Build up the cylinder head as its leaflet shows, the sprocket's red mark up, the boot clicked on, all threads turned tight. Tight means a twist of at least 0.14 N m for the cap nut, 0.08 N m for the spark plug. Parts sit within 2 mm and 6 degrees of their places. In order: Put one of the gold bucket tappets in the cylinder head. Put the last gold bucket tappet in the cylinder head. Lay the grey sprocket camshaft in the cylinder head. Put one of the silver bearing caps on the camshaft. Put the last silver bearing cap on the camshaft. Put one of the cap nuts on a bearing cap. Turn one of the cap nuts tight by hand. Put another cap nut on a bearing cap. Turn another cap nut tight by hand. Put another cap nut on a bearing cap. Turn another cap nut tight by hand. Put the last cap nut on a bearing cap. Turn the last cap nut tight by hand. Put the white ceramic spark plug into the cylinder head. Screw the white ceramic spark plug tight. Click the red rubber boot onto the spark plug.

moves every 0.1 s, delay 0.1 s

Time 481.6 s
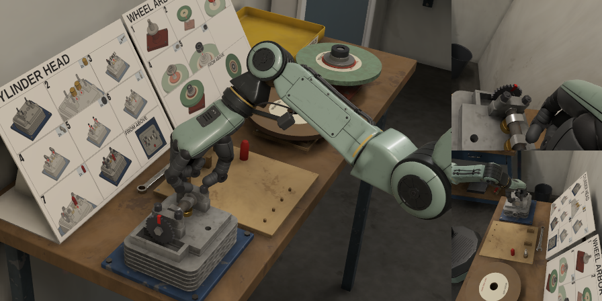C533 R498702525493600498409493459010t515535629i524576631m508553589r487548580e588663484

R523503500t511503499
R513500508t506502499
R498500512t500499500
R492501516t499499500
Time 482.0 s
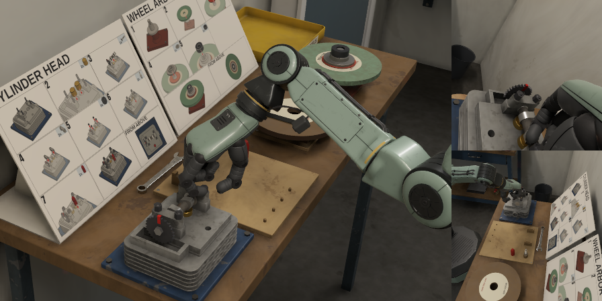C533 R504702524493600497409493458007t524538628i524576631m508553589r487548580e592665483

R493501518t498499500
R493500510
R491500502
R492500501
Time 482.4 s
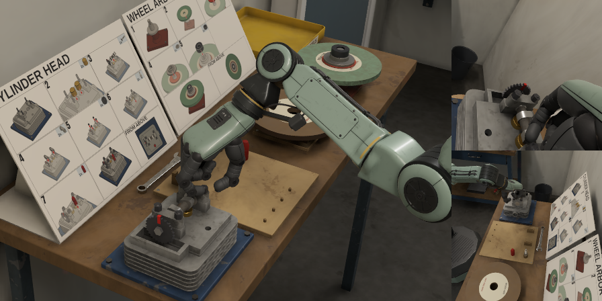C533 R503703524494600497410493457008t523537628i525575630m508553589r487548580e590664484

R497501498i499500500
R499499495
hold
hold
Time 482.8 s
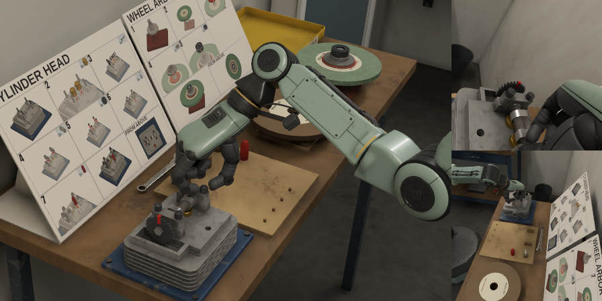C533 R500703525494600497409493459008t523537628i524576630m508553589r487548580e589664484

hold
hold
hold
R500491499
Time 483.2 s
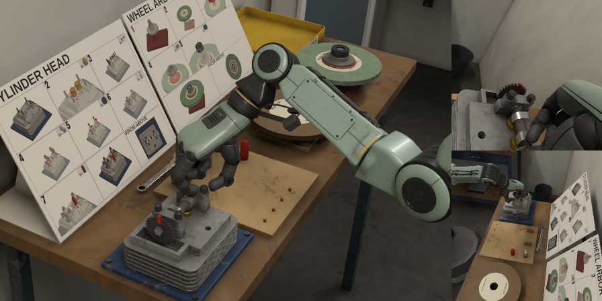C533 R500703525494600497409493459008t523537628i524576630m508553589r487548580e589664484

R501482500
R500480501
R500482501
R500488500
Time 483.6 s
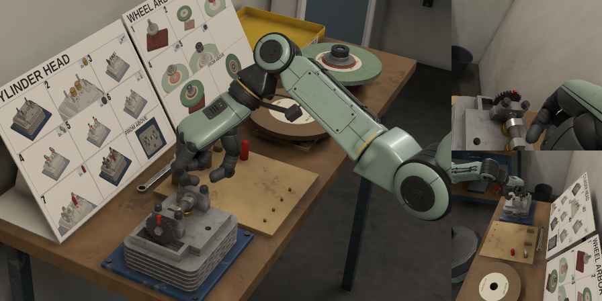C533 R501697524494600497409493459008t523537628i524576630m508553589r487548580e589663485

hold
hold
hold
hold
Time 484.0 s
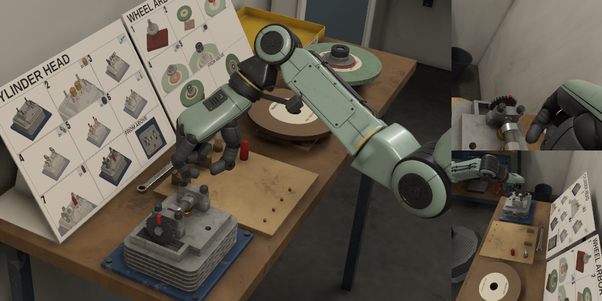C533 R500694524494600497409493459008t523537628i524576630m508553589r487548580e588663485

hold
R500500501
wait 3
Rt500499502i500502503
Rt500492509i497511512
Rt500474519i496529519
Rt498459518i497540514
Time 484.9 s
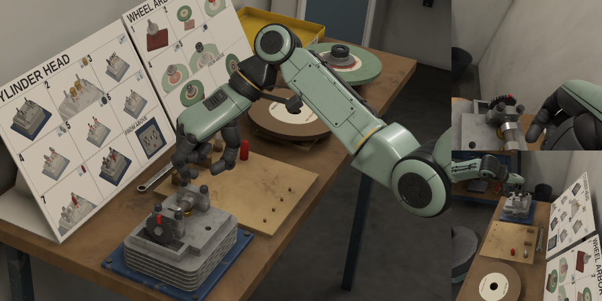C533 R500694525494600497409493459013t522534632i523580636m508553589r487548580e588663485

Rt500461509i499534504
Rt498478500i501516499
Rt498491498i500507499
Rt498496499
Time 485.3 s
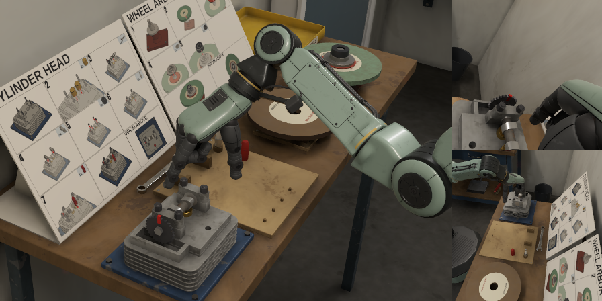C533 R500694525494600497409493459078t522491649i519622649m508553589r487548580e588663485

hold
hold
R500493505500503500500t500503501i500497501
R501487512500507500500t500507501i500493501
R502490522500512499500t500510501i500490501
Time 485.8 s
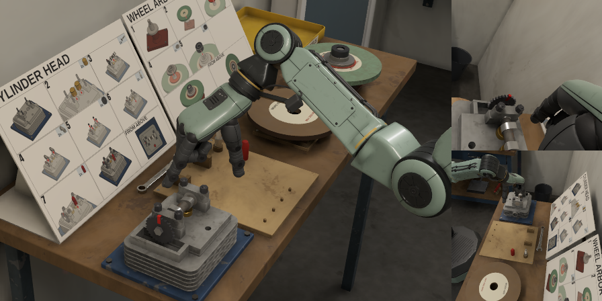C533 R500692526494600497408493462080t520488648i519622649m508553589r487548580e588662486

R502498531500516499500t499511500i500490500
R502503535501518499500t499510500i500491500
R503505535501519499500t500510500i500490500
R502505535501519500500t500511500i500490500
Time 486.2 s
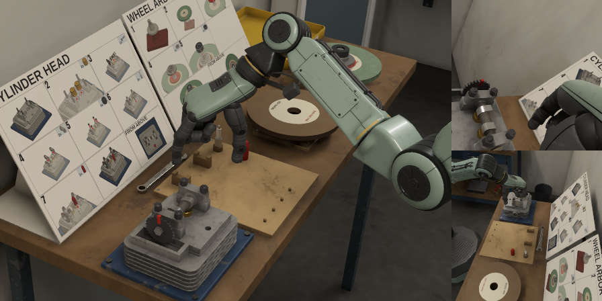C533 R502691538495600498402495482062t519501649i520610650m508553589r487548580e588662489

R502505535501518500500t500511500i500489500
R503505535501518499500t500511500i500489500
R502505535501519499500t500510500i500489500
R502505536501519499500t500510500i500489500
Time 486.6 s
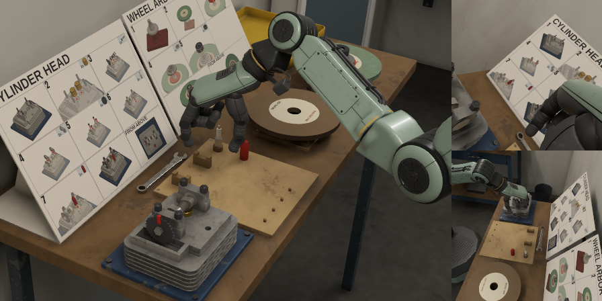C533 R504693553496600500401496510041t519514649i520596650m508553589r487548580e589661492

R502505536501519499500t500509500i500490500
R502505535501519499500t500509500i501489500
R502505534501518500500t500510500i500494500
R502504535501518500500t500510500i501494500
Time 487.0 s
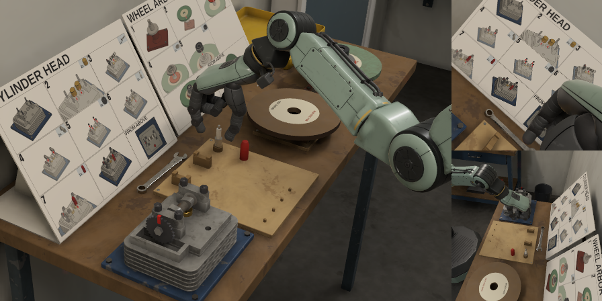C533 R505696569498600500408498538023t519526649i520583650m508553589r487548580e588658496

R503505536501519499500t501503499i501494499
R502505536501519499500t501513496i503482495m500500497r500501497
R502506535500519499500t500501500i500499500m499500500r500501500
R502506535500519499500t500504500i500499500r500500499
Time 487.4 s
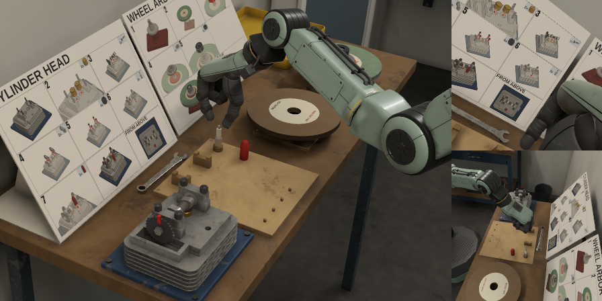C533 R507698587499600500424499565003t520539647i522568648m508553588r487549578e584652503

R502507533501518499500t501510498i501493498m500500498r500500498
R501510528501516500500t500498501i499505501m500500501r500499501
R501513521501513500500
R501514511501508500500t499492502m500500502
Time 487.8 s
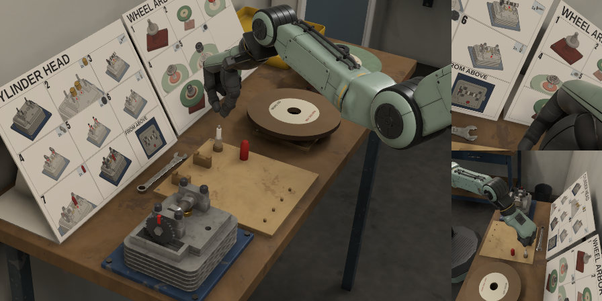C533 R508701599500600499442501581000t521544647i522567648m508553588r487549577e581647508

R500513503
hold
R499502499
hold
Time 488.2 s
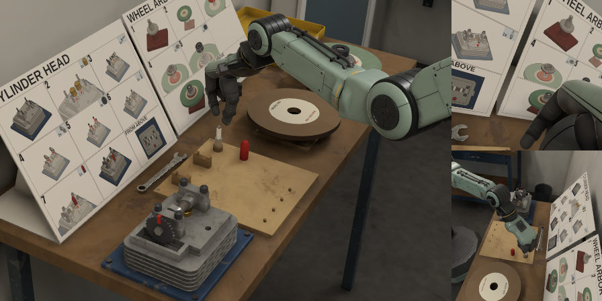C533 R509706602500600499448500585010t520536649i521576650m508553590r487548580e579645510

hold
R499508500
R499516500501501499500
R499519500
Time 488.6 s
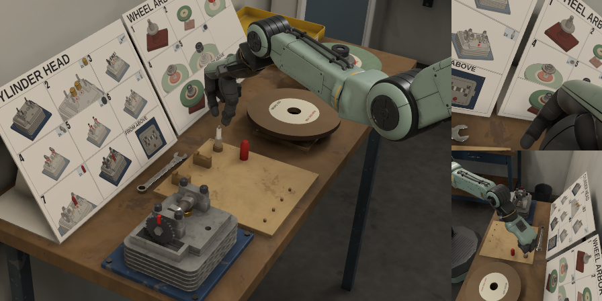C533 R508708602500600500448500585010t520536649i521576650m508553590r487548580e579645510

R499518501
R500515501
R500511500
R500506499
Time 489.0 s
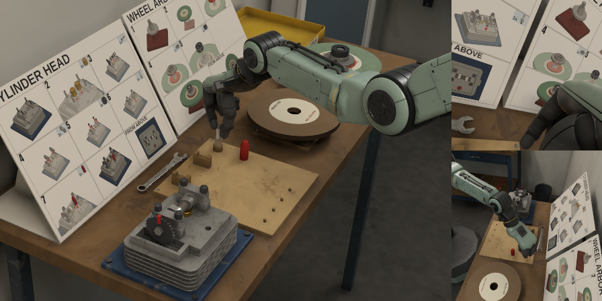C533 R508717602501600500448500586010t520536649i521576650m508553590r487548580e578643511

hold
R500500500
hold
Rt500502500i500499500
Rt500505500i500496500
Rt500505500
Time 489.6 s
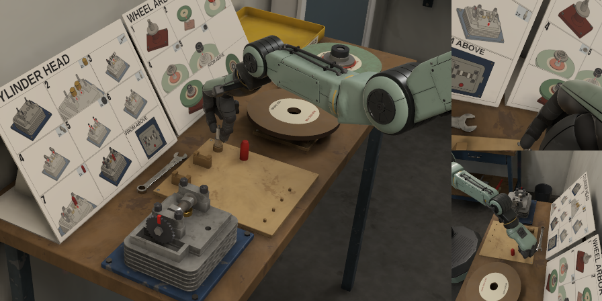C533 R508718602500600501448500586009t520537649i521576650m508553590r487548580e578643511

Rt500505500i501495500
Rt500504500i501495500
Rt500504500
Rt500504500i500495500
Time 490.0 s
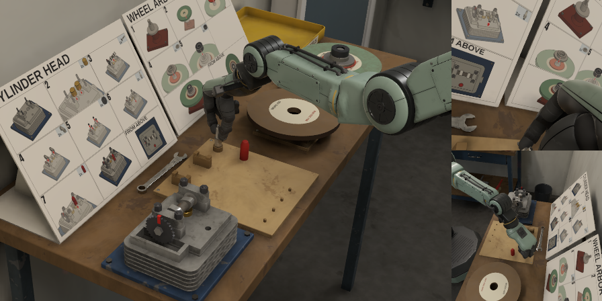C533 R508718602500600501448500586001t520542649i522571650m508553590r487548580e578643511

Rt500502499i500498499
Rt501506498i501494498m500500497r500501497
Rt500507497i501493497m500499496r500500496
Rt500508498m500500496
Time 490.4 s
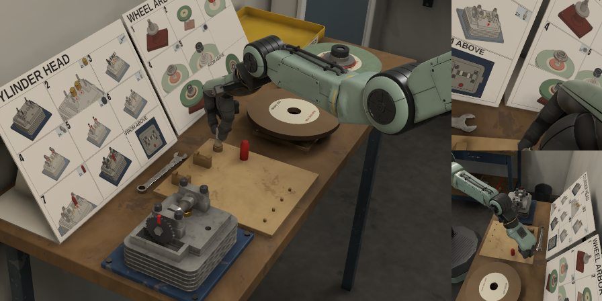C533 R508718602500600501448500586000t520543649i522569650m508553589r487548579e578643511

Ri501493498m500500496r500500497
Rm500500496r500500497
Rt501507498m500500496r500500497
Rm500500496r500501497
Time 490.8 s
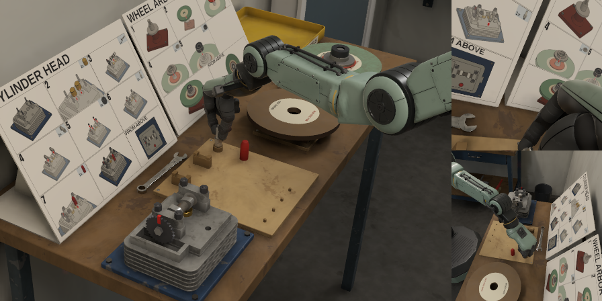C533 R508718602500600501448500586000t519544649i522569650m508553583r487548574e578643511

R500498500t501509497i501491497m500500496r500501497
R500490500500499500500t502511497i502489497m500500496r500501497
R500482497r500501497
R500478488500498501500i502489496m500501498
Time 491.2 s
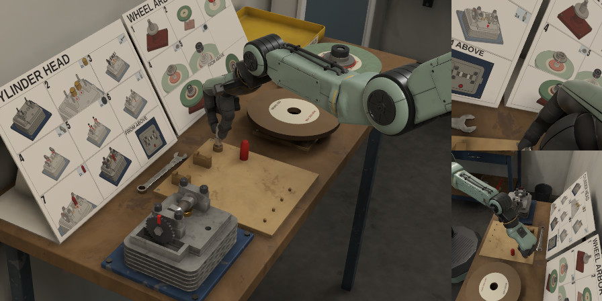C533 R508716602500600501448500585000t519544648i522569650m508553578r487549570e578643510

R500476478500496501500m500501498r500501498
R500478468500495500500
R499481460500494500500
R499484455500493500500
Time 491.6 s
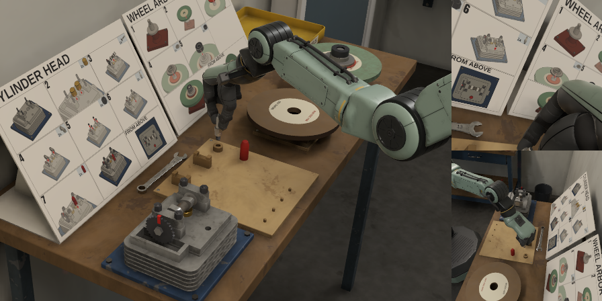C533 R508705591499600502443498582000t520544649i522568650m508554576r487551568e583654499

R499484453500493500500
R499484452499494500500
R499484452499494499500
R499484452499493500500
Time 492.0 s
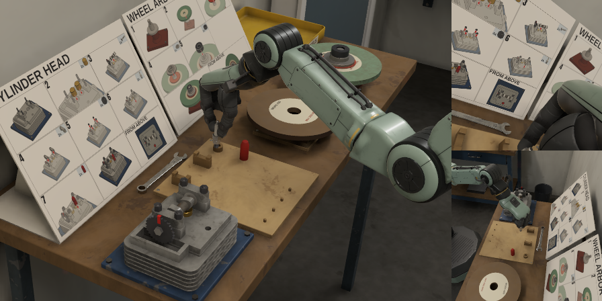C533 R507698573498600503436497577000t520544649i522568650m508554576r487551568e587661489

R499483452499493500500
R499483453500493500500
R499484453500493500500
R499484452499494500500
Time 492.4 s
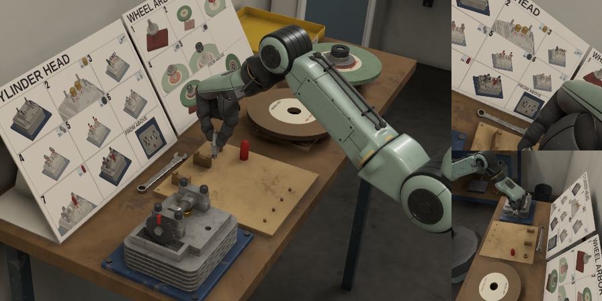C533 R506691552498600504429496570000t520544649i522568650m508554576r487551568e591666479

R498484452499494500500
R498484452499493500500
R499484452499493500500
R499490453499493500500
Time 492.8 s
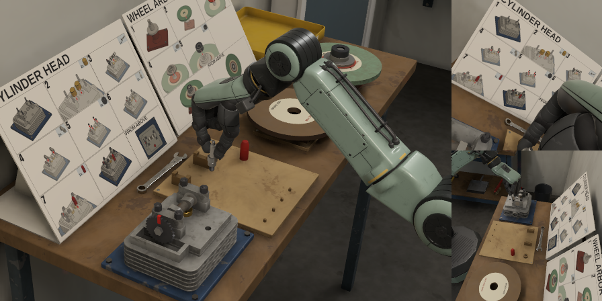C533 R504682528496600504421495562000t520544649i522568650m508554576r487551568e595670468

R499499456499494500500
R499513466499494500500
R499526481500495500500
R499531493500496500500
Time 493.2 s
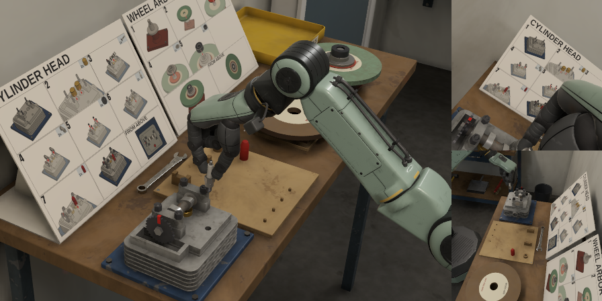C533 R504683512496600504417494555000t520544649i522568650m508554576r487551568e599672463

R500528498499496500500
R500522500
R501516500
R500509500
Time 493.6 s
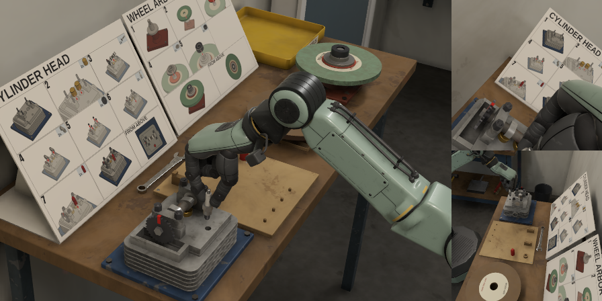C533 R503695510496600503414495551000t520544649i522568650m508554576r487551568e604673461

hold
hold
hold
R501500500i501491497r500501500
R502501501500502499500
